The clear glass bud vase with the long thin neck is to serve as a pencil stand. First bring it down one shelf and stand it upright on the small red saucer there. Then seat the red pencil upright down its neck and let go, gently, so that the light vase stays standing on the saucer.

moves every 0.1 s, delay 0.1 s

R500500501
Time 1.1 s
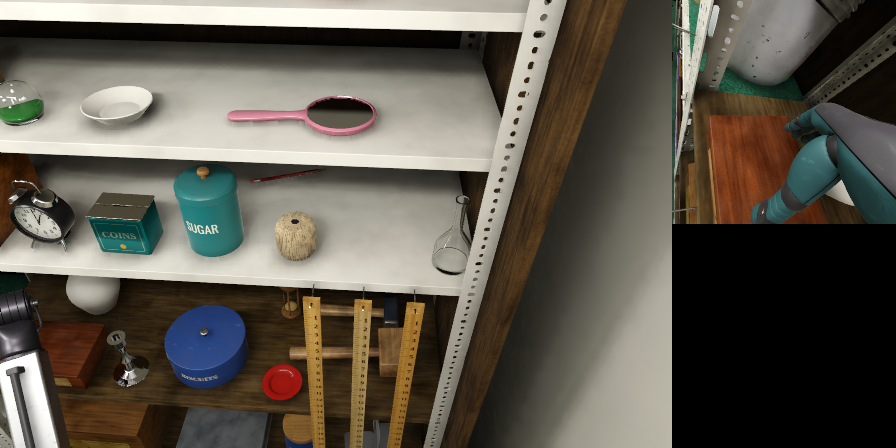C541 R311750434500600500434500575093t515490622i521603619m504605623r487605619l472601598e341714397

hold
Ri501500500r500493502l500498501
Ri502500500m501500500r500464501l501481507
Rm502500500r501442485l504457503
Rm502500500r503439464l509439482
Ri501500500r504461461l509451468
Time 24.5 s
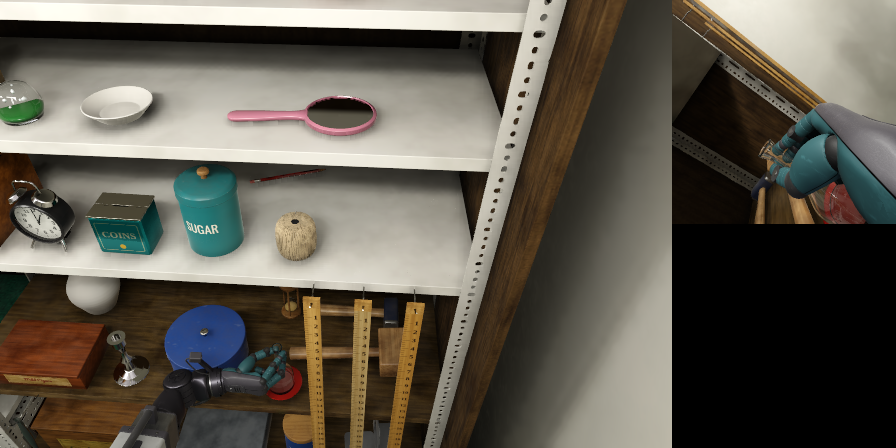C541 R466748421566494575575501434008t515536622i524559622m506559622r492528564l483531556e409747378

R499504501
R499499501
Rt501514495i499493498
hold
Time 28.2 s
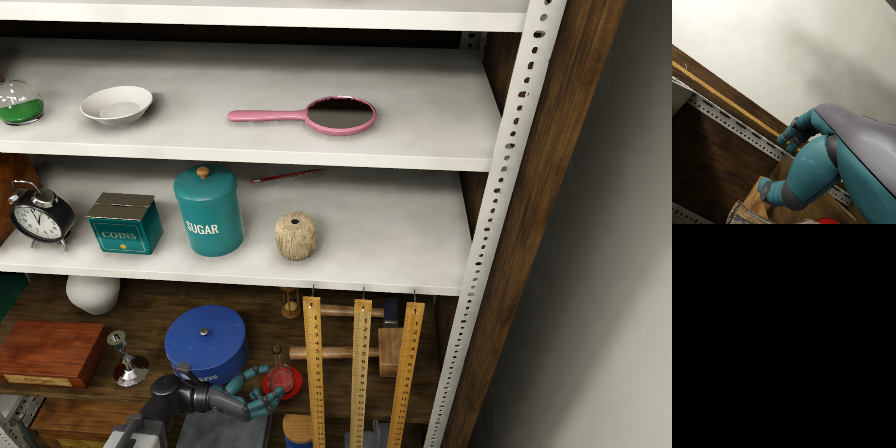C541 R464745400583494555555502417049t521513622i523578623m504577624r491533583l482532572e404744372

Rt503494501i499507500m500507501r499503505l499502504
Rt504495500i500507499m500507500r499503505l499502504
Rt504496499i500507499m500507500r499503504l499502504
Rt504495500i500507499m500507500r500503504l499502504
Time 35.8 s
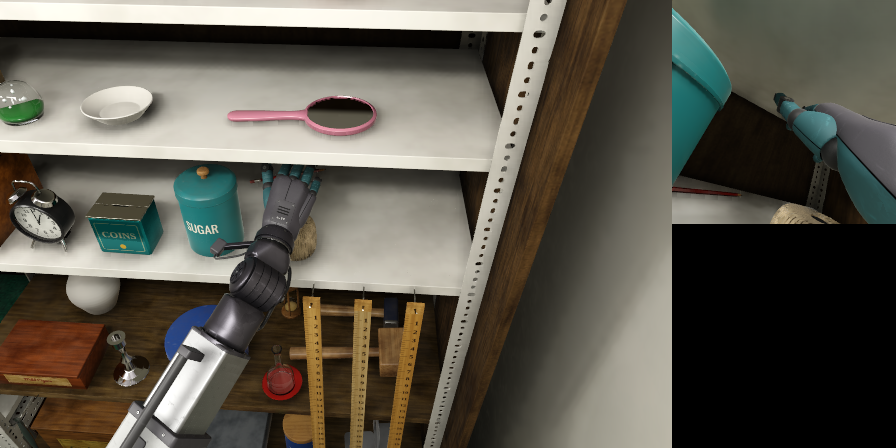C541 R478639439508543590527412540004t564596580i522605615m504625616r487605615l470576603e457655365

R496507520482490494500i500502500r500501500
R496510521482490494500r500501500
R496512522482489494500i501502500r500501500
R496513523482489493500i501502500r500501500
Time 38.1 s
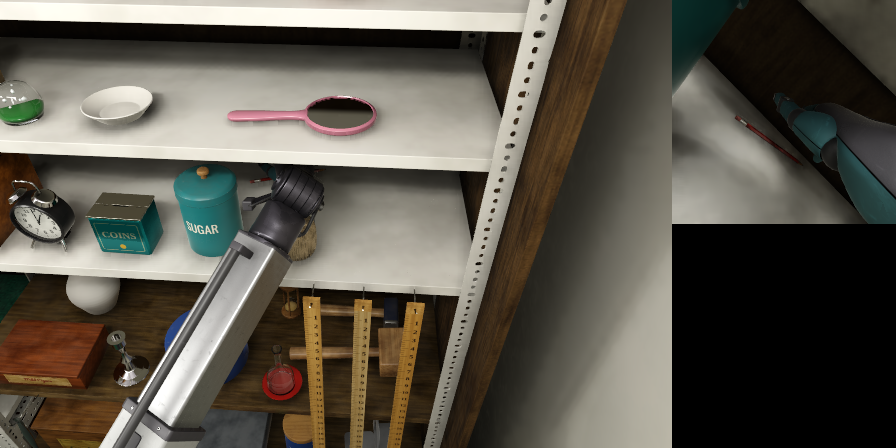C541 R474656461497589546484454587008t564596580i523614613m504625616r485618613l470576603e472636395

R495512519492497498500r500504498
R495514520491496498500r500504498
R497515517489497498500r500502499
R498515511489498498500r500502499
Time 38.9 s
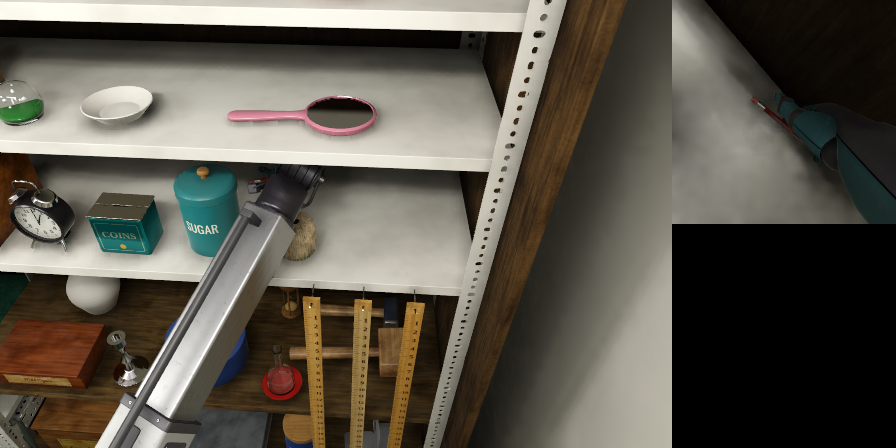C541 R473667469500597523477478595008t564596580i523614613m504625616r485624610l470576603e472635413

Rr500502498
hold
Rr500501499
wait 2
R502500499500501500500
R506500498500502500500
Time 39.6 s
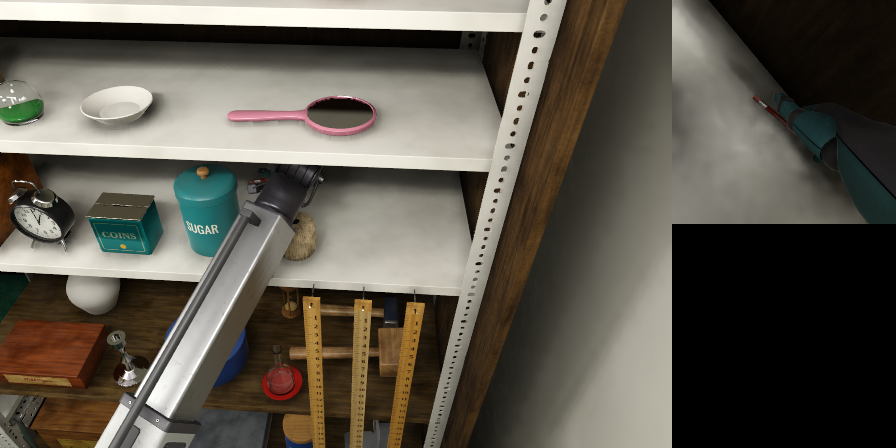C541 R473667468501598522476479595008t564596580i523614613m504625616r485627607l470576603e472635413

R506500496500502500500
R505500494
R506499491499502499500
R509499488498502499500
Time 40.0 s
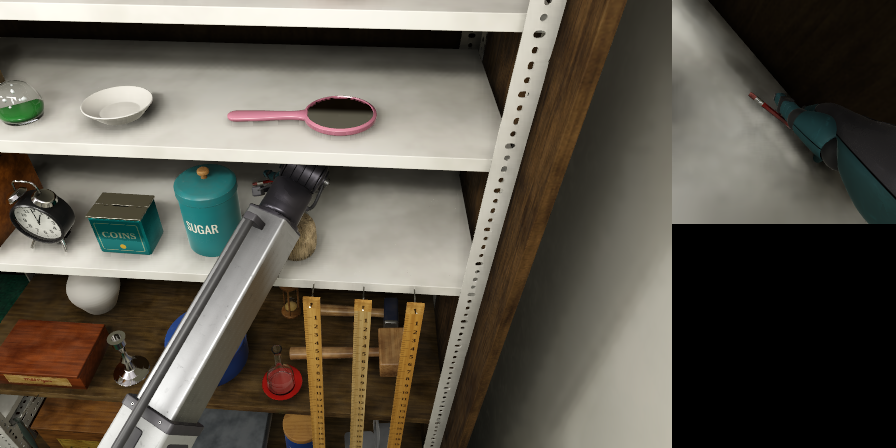C541 R477667466501598521479479595009t564596580i523614613m504625616r485627607l470576603e474635411

R512499485498502499500
R514498483498502499500
R515498481498503499500i500498501m500499501
R514498481498503499500i500499501
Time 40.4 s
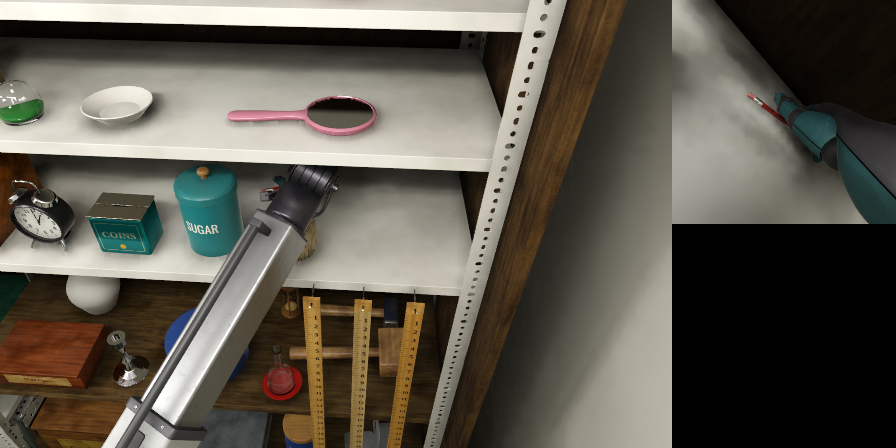C541 R483667459503598519482482597009t564596580i523614613m504625616r485627607l470576603e477634406

R514498482498503499500
R514498483498502499500
R513499484498502499500i500501500
R512499485498502499500i500502499
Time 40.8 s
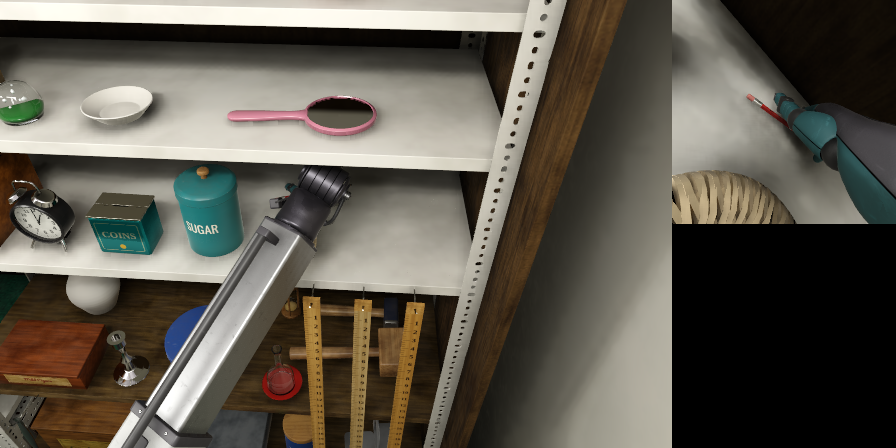C541 R490666452505599516485484598008t564596580i523614614m504625617r485627607l470576603e482633400

R510499487498502499500i500503499
R508499490499502499500i500503498m500500499
R506499492i500503499
R503498495i500503498
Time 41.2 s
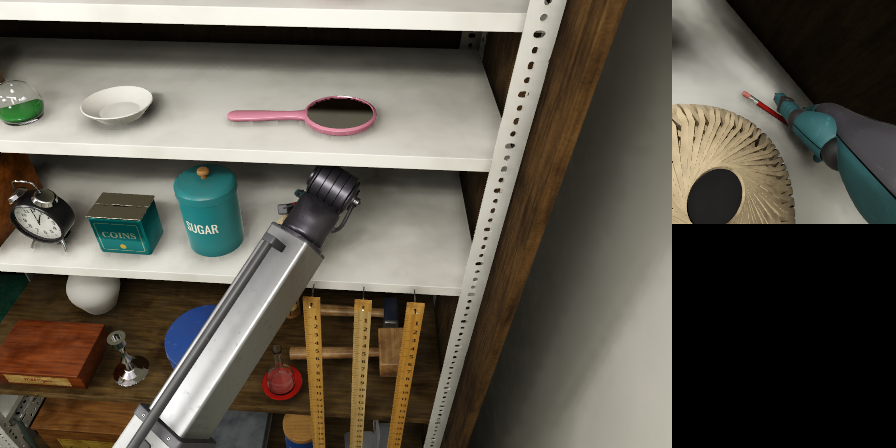C541 R495666446506599515488486598010t564596580i523617612m504625616r485627607l470576603e485632395

R500491499503500501500
R496484503507499502500i501504498m500500501
R487480508510499503500i500501500
R478479512511500504500
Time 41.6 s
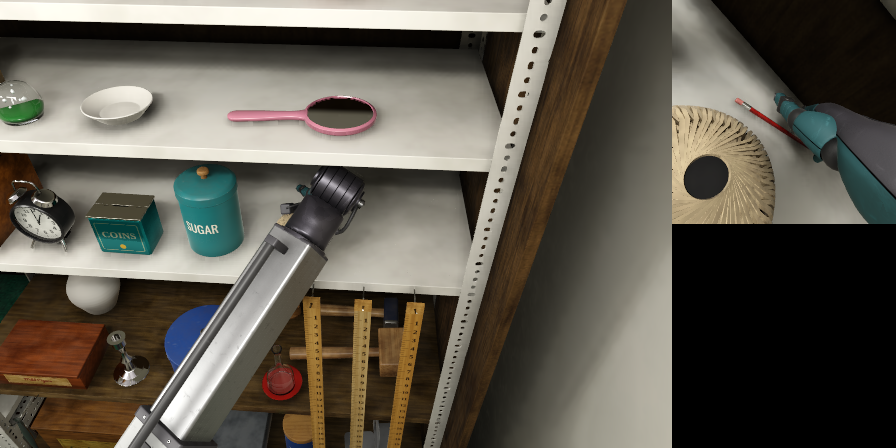C541 R495662446504598521487479597012t564596580i523621610m504625616r485627607l470576603e486631392

R473479514512501504500i500501499
R472480514512501504500
R475484513510500504500
R480487510508500504500
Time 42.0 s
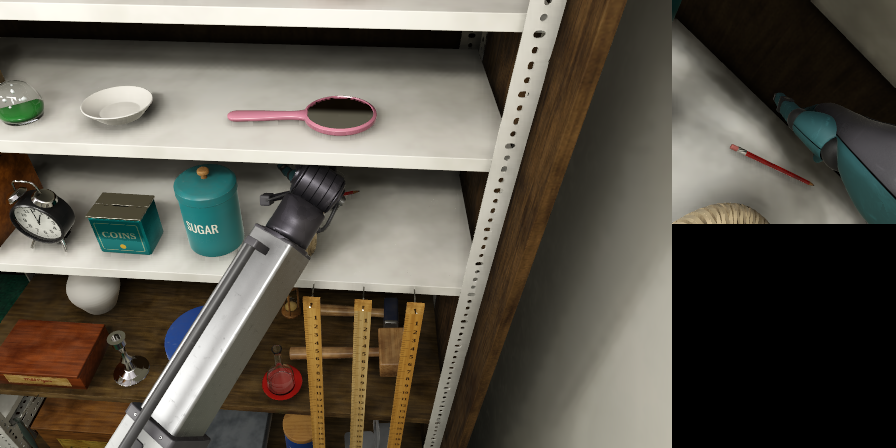C541 R484653453498593537490463592013t564596580i523622609m504625617r485627607l470576603e479629391

R488492506
hold
hold
hold
hold
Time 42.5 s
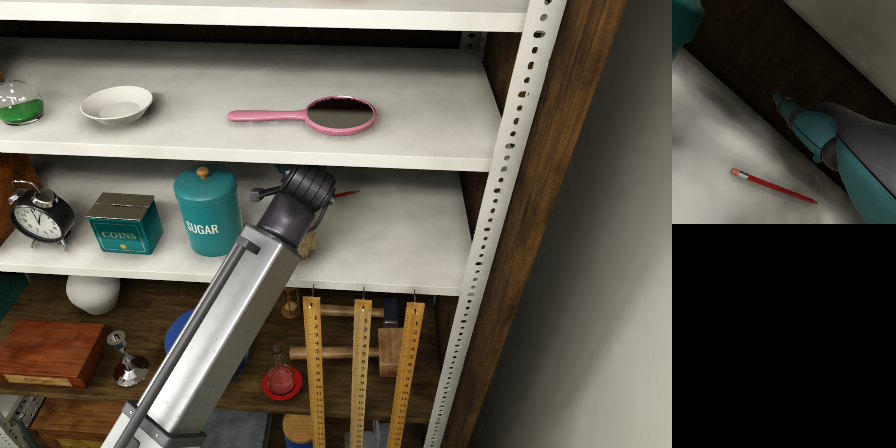C541 R480650455496591542491458590013t564596580i523623609m504625617r485627607l470576603e476629392

Rt502498501i500499500m500499500
Rt511478514i497495503m500483505r500495503l500499501
Rt505448532i494488506m500448503r500465513l501491499
Rt478421541i493484508m501425485r503425501l505473491
Rt445415528i495486506m502435470r506415471l509464478
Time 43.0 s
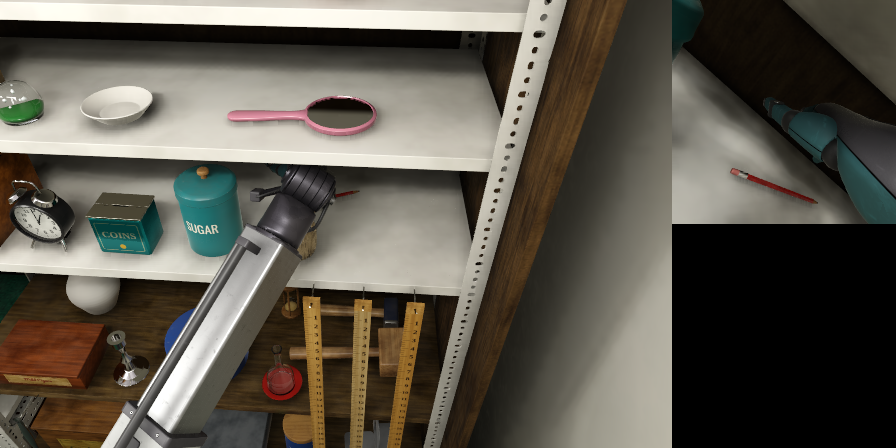C541 R480650455496591542491458590020t573576595i520618612m504605622r485618613l470573604e476629392

Rt446442512m503461466r506441463l509468471
Rt466472500r503476471l509484480
Rt489489497m500495492r501495486l506496488
Rt496495498m500498497r500498492l503498494
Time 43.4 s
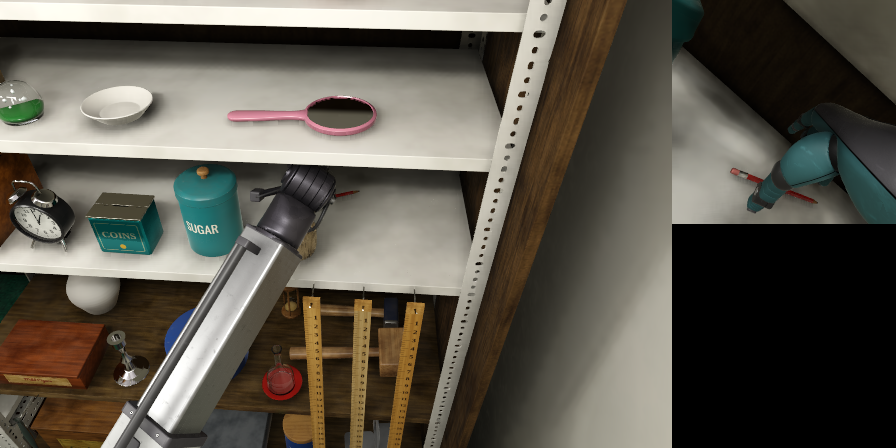C541 R480650455496591542491458590061t519495624i516604618m506538589r491533586l480534577e476629392

Rt495497498m500499499l502499496
Rt498498499
hold
hold
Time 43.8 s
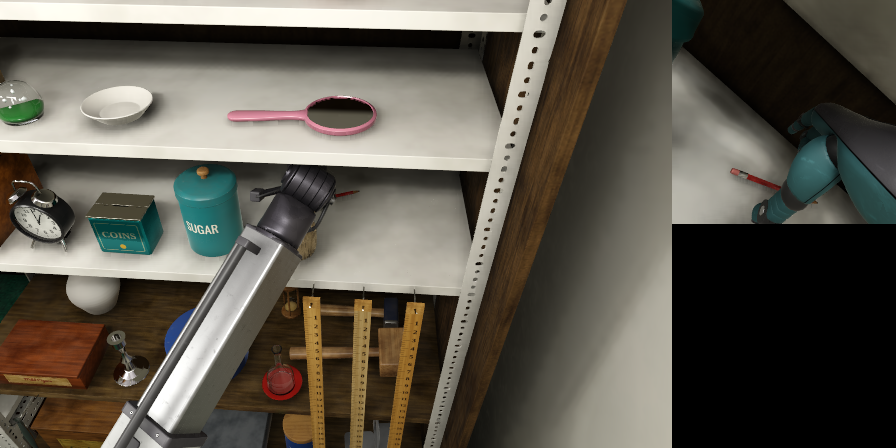C541 R480650455496591542491458590065t515490622i516603618m506536587r491532578l481532571e476629392

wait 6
R498501501t500502500i499490502
R497502501499500500500t500506500i499481495
R497502501498499499500t500509500i500479489
R498502501498499499500t500510500i502484486
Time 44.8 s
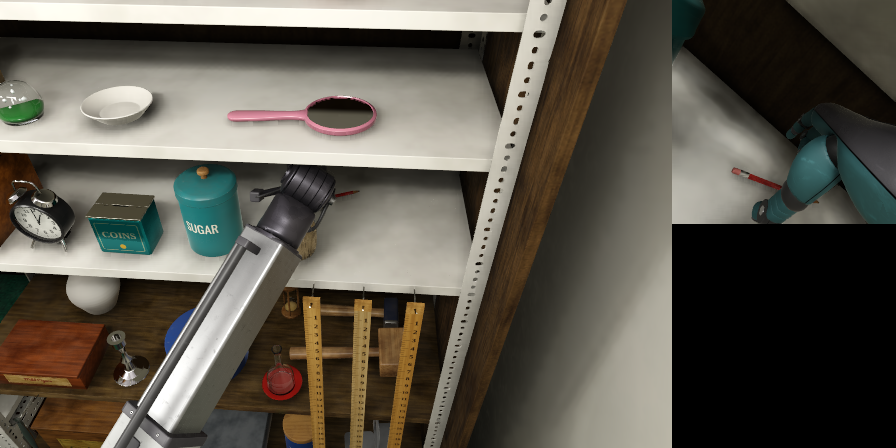C541 R480651455496591541491459591054t515494622i514589618m506536587r491532578l481532571e476630392

R498502501498499500500t500509498i502489490
R497503501497500500500t500511492i502490496
R497503501497500499500t500511488i501490499
R497503501498499499500t501510488i501495500
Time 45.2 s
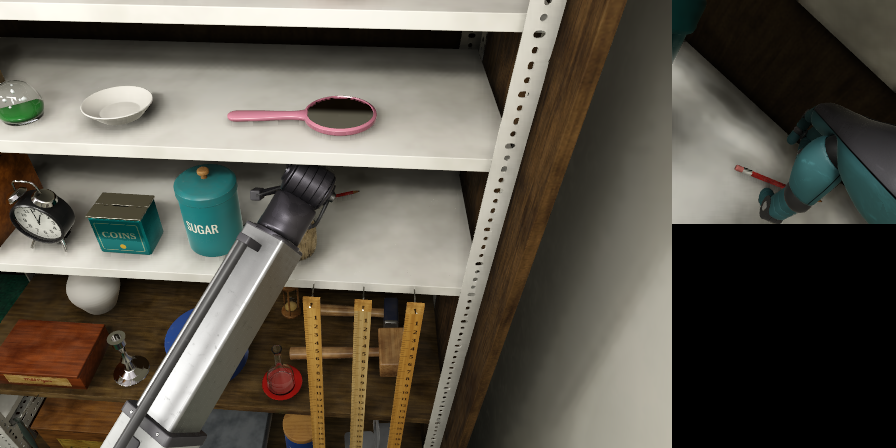C541 R480652455496593538490462592032t515507618i517574606m506536587r491532578l481532571e476629393

R497503501498499500500t501510491i501495500
R497503501497499500500t501510493
R497503502497499499500t501510496
R497503502497499499500t501510497
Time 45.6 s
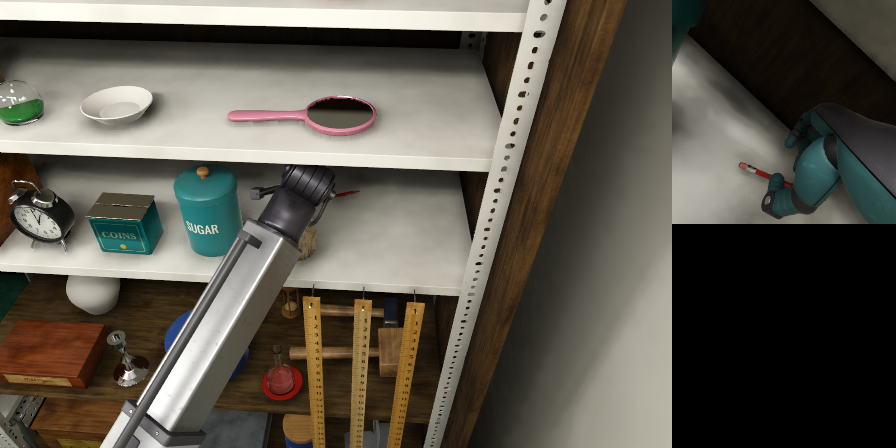C541 R479654455496594534489465593017t516520606i518568606m506536587r491532578l481532571e476629395

R497504501497499500500t500501500i500497499l501500499
R497504501497499500500t500501500i500494498m500499498r500499497l501500498
R497504501497499499500t500499500i499500500m500501500r500500499l501500500
R497504502496499499500t501504499i500502500m500500501
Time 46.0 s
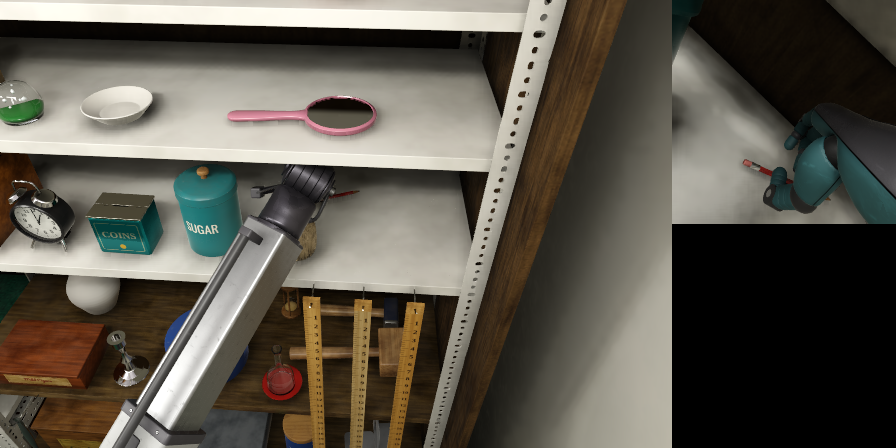C541 R479656455496595530487469594010t517525605i518564604m506536586r491531577l481532570e476629396

R497505502496499499500r500500501
R497505501496499499500i500501500
R497505501496498499500
R497506501495498500500
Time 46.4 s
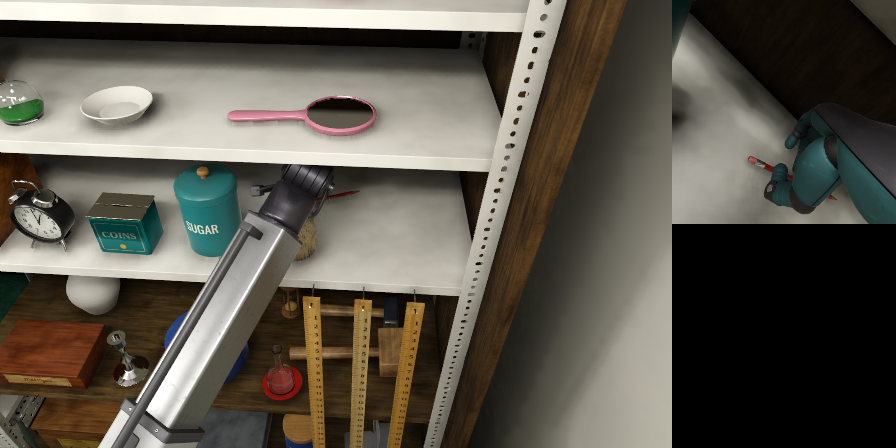C541 R478658456497597525485475596008t518528604i518566605m506536587r491531578l481532571e476629399

R497506502495499500500
R496506502495499499500
R496506502495498499500
R496507502495498499500
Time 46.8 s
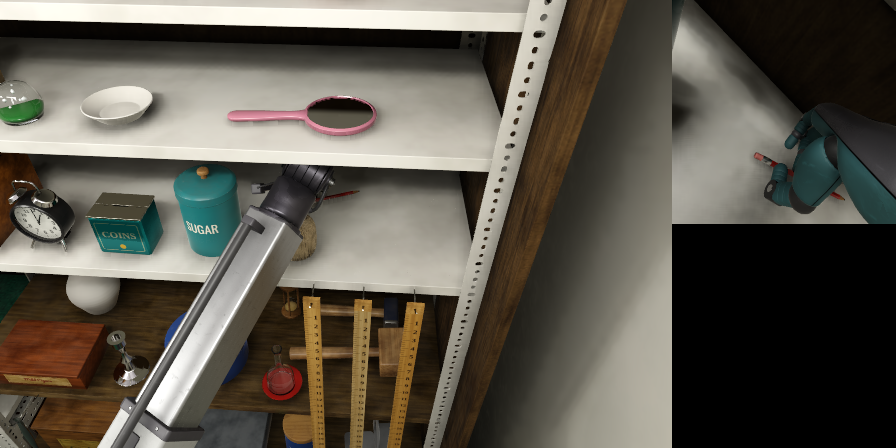C541 R478661456497598518483482597008t518528604i518566605m506536587r491531578l481532571e476629402

R497507501496499499500
R498506501497500499500
R498506500498500500500
R498506500498500500500
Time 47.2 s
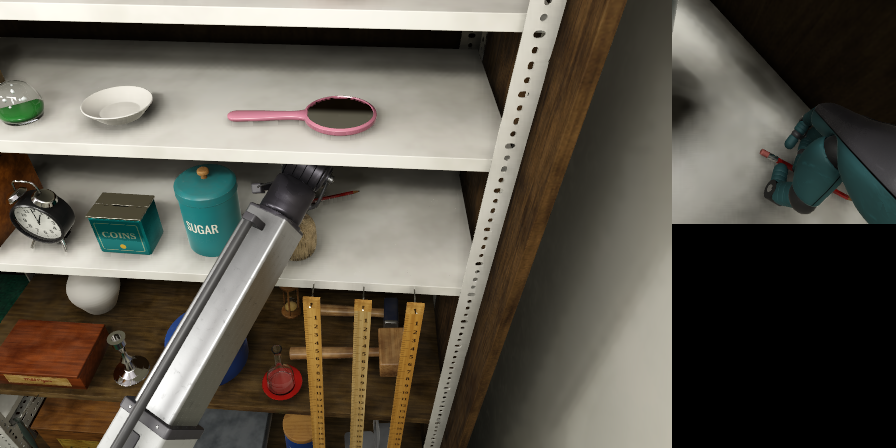C541 R478664456498599512481488597008t518528604i518566605m506536587r491531578l481532571e476630405

R498506500
R498505501499500499500
hold
hold
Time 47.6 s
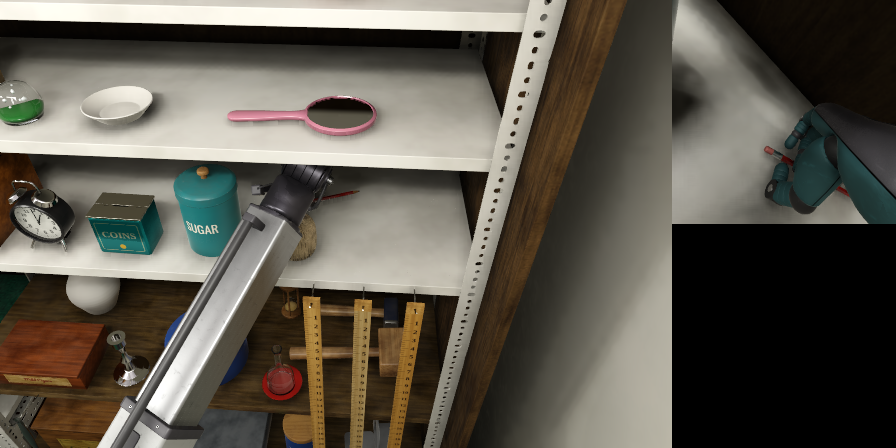C541 R477666456498599510481490598007t517529603i518566605m506536587r491531578l481532571e475631406

Rt501500501
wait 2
Rt500502501i500497500
Rt500504501i500495499
hold
Ri501495499
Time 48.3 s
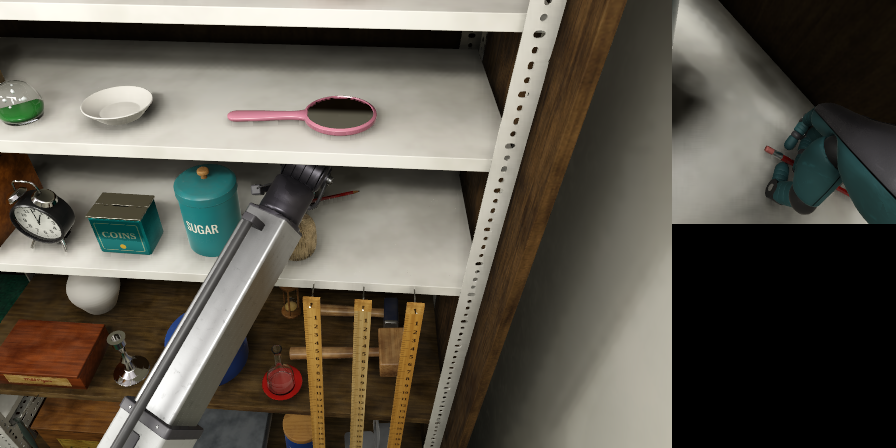C541 R477666456498600510481490598005t517530603i518564605m506536587r491531578l481532571e475631406

Rt501503501i501496500
Rt501503501i501496500
Rt501503501i501496499
Rt501504501i501495499
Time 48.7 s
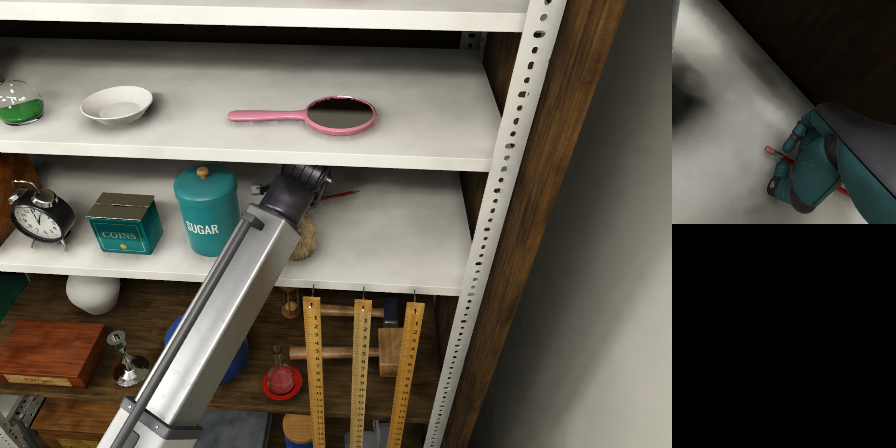C541 R477666456498600510481490598000t517533603i519559604m506536587r491531578l481532571e475631406

Ri500495499
Rt500504501
Ri500499500
Rt501501499i501498498m500500499r500500499l501500499
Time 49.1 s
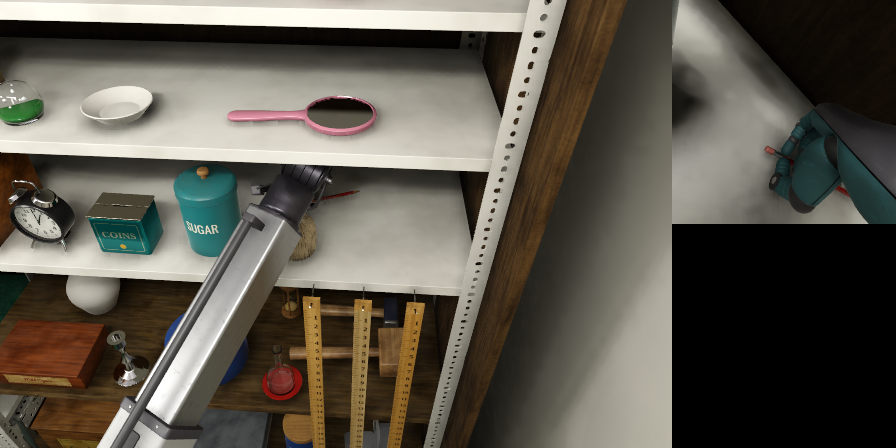C541 R477666456498599510481490598000t517537603i519554603m506536587r491531578l481532571e475631406

Rt501502499i501496497m500498496r500499496l502499497
Rl502499496
R499501501t500503499i500495497m500498496r500499496l502499496
R499499501m500498496r500499496l502499496
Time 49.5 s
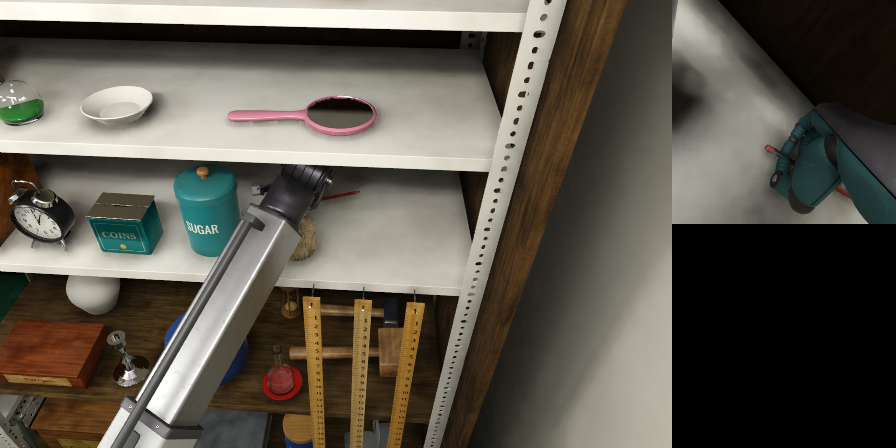C541 R477666456498599510481490598000t518538603i520554602m506534584r491531576l482531568e475631406

R499496501i501496498m500498496r500499496l502500496
R499493501t500502498m500499496r500499496l501500497
R498493500t500500499i501497499m500499497r500499496
R498496500m500500498
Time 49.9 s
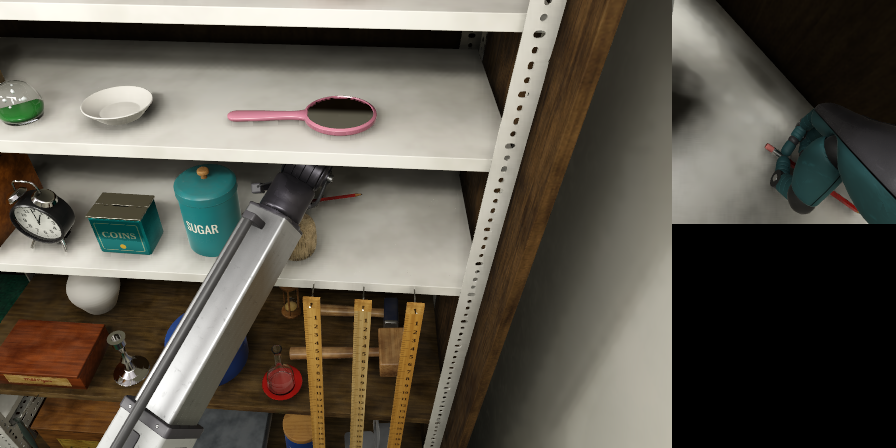C541 R477665456498599510481490598000t518538604i520553603m507532580r491529572l483530563e475630406

Rm500501498r500500497l500501501
Rt500501499i500498499m500501499r500501498
hold
R501498499502501501500
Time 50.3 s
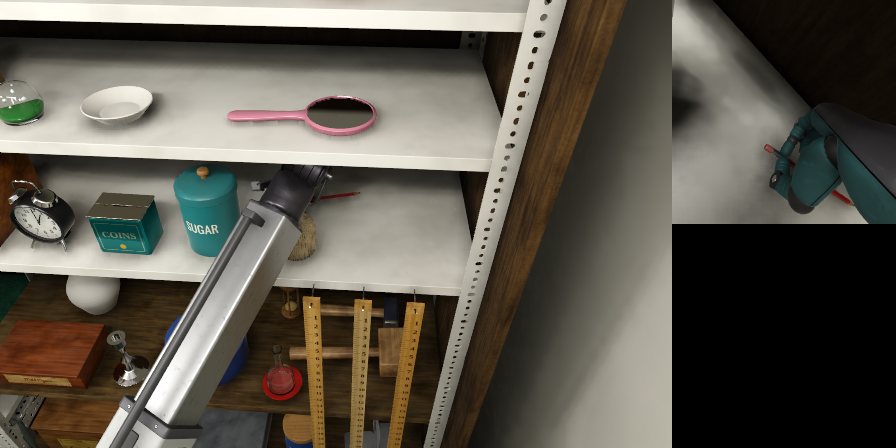C541 R477664456498599510481490598000t518537604i520553603m507533577r492529570l483531562e475629406

R507495498505503501500
R515491496510505501500
R520487495514507502500
R525485492517509503500
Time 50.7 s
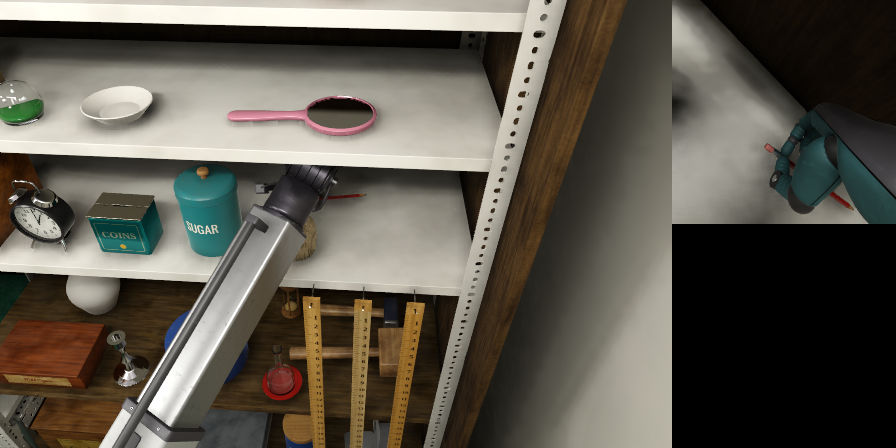C541 R481662456497598518485482597000t518538604i520553603m507533577r492530570l483531562e478630402

R526483490518510503500
R526483487519511503500
R524484485520511503500t499502498m500500501r500500499
R521486482520511502500t499504498i500496498m500501500r500500498
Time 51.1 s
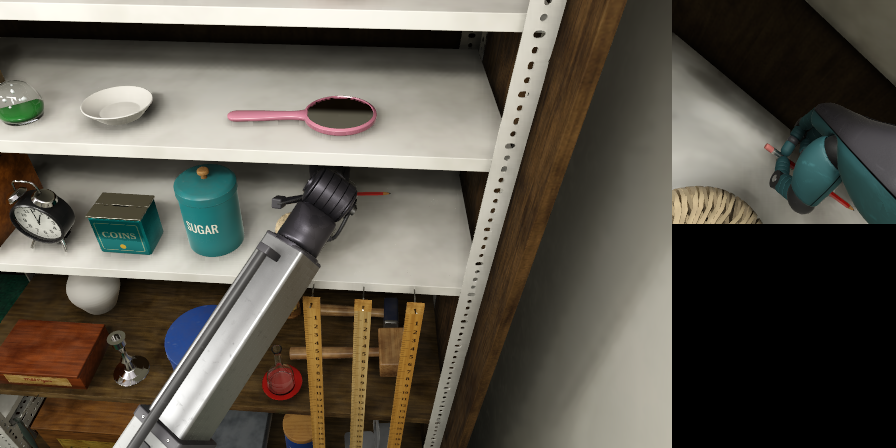C541 R493654452497590543500457590000t518538604i520553603m507533577r492530570l483531562e484633389

R517487480519511502500t499504497m500500499r500500497l501500500
R514488478520512502500t500504497i501495497m500500497r500500496l501500499
R510489477520512502500t500504497m500499497l501500498
R507490475519511502500m500499497r500499496
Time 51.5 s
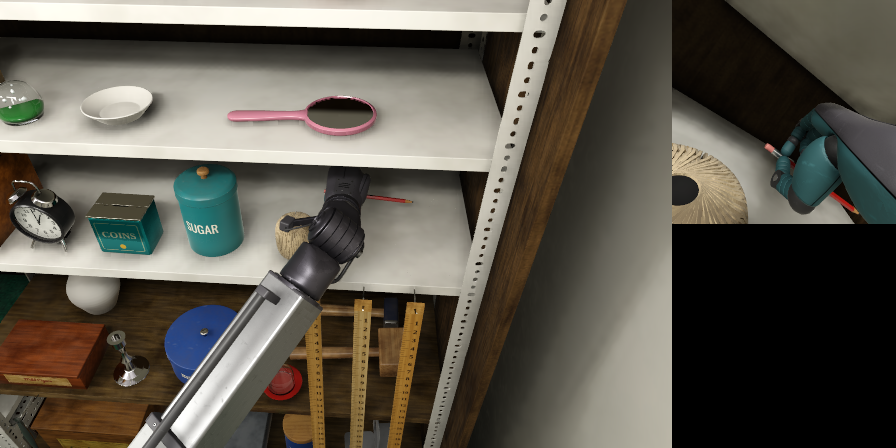C541 R502648445503574567516434573000t517538604i520553603m507533576r492530569l483531561e484642374

R504491474519511502500i501496497r500500496
R502492474519512502500
R500493474519512502500
R498494475519512502500
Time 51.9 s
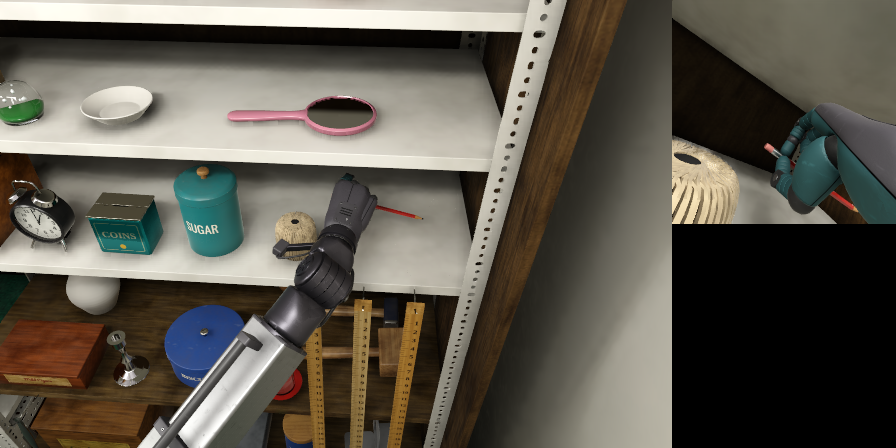C541 R505643434514553584529417548000t518538604i520553603m507532573r492530567l483531559e478652362

R496495475519513502500
R495495475518513502500
R494495475518513502500
R493495475518514502500
